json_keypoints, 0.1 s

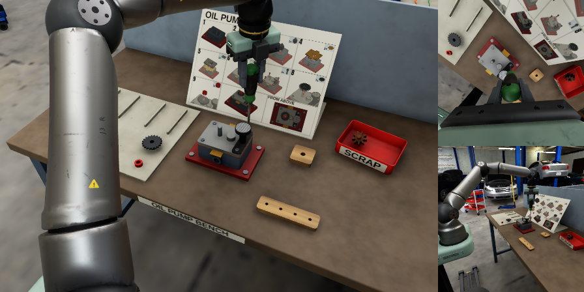R 637 29 248, 0 0 -100, 75 -66 0, 33. Camera -47 -217 741, 64 31 -70, 43 -90 -1
{"arm": {"points": [637.1, 28.7, 367.8, 617.6, 46.3, 247.8, 657.1, 11.7, 247.8]}}

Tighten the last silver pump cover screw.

{"arm": {"points": [637.0, 29.3, 372.4, 627.8, 33.4, 252.4, 646.8, 24.7, 252.4]}}
